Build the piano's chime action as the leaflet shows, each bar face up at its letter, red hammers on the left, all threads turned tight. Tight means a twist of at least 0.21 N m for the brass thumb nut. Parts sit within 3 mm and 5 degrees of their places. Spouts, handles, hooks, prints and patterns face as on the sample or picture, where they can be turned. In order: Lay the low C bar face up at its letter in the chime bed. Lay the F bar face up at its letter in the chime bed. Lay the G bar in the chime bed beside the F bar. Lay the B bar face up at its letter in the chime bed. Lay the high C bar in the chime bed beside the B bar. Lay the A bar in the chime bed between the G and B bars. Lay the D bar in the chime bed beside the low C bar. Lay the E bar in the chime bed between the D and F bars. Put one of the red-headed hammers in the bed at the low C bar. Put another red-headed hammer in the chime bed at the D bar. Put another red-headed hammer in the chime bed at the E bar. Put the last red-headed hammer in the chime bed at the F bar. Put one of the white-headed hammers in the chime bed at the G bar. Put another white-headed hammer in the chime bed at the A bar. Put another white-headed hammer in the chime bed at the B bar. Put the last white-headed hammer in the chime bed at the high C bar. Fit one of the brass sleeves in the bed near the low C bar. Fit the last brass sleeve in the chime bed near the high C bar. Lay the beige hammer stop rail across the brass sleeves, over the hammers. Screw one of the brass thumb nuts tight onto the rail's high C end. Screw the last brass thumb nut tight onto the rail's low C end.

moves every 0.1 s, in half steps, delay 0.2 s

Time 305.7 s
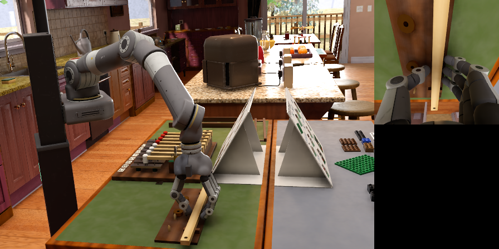C516 R501646538503600493598495480028t500473676i530525678m500524678r470525678e457534621

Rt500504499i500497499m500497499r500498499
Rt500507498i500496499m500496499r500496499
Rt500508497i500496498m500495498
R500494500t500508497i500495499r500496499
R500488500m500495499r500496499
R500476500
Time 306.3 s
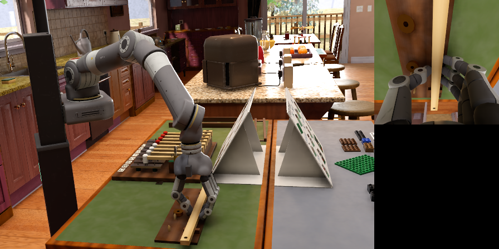C516 R501646538503600493598495480020t500477675i530521678m500521678r470521678e457534621

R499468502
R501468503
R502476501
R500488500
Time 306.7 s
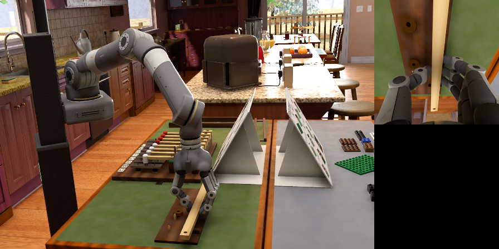C516 R501642538503600492598495480020t500477675i530520678m500520678r470521678e456531622

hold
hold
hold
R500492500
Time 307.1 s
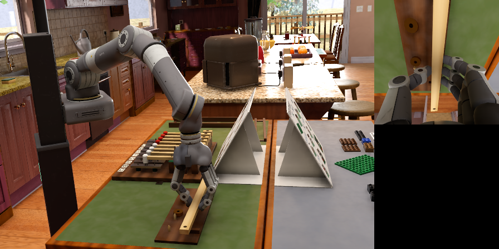C516 R501639538503600493598495480020t500477675i530520678m500520678r470521678e456529623

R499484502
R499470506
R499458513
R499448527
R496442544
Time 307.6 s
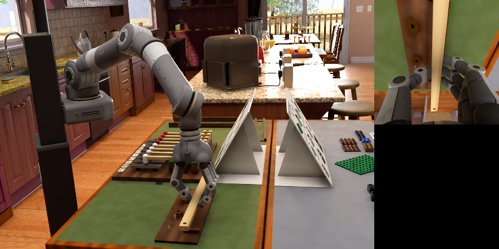C516 R501635539503600492598495480020t500477675i530520678m500520678r470521678e455527624

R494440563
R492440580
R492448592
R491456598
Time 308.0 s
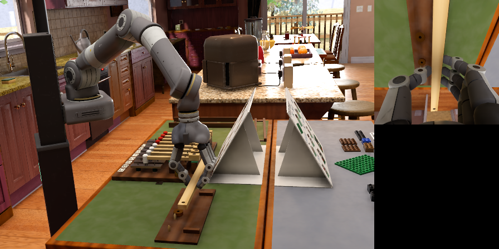C516 R501624548504600492598495480020t500477675i530520678m500520678r470521678e454514632

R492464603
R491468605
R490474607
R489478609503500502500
